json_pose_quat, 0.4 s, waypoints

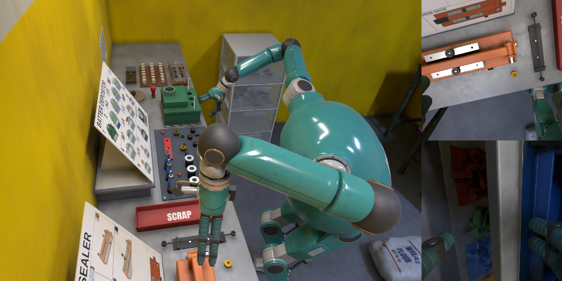R 478 -447 -7, 52 15 -84, 81 24 54, 80, tips 0 -49 146, 12 48 147, -12 48 147. L 394 464 301, 0 0 -100, 0 -100 0, 126, tips 0 75 145, 12 -74 147, -12 -74 147. Base. Camera 397 858 862, 2 -78 -63, -99 -8 7
{"right": {"position": [0.478, -0.447, -0.007], "rotation": [0.170, 0.573, 0.770, 0.223], "gripper": 0.080, "thumb": [0.000, -0.049, 0.146], "index": [0.012, 0.048, 0.147], "middle": [-0.012, 0.048, 0.147]}, "left": {"position": [0.394, 0.464, 0.301], "rotation": [0.000, -1.000, 0.000, 0.000], "gripper": 0.126, "thumb": [0.000, 0.075, 0.145], "index": [0.012, -0.074, 0.147], "middle": [-0.012, -0.074, 0.147]}, "base": [0.000, 0.000, 0.000]}

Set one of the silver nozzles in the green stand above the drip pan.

{"right": {"position": [0.447, -0.448, 0.019], "rotation": [0.167, 0.566, 0.778, 0.215], "gripper": 0.057, "thumb": [0.000, -0.037, 0.146], "index": [0.012, 0.036, 0.147], "middle": [-0.012, 0.037, 0.147]}}
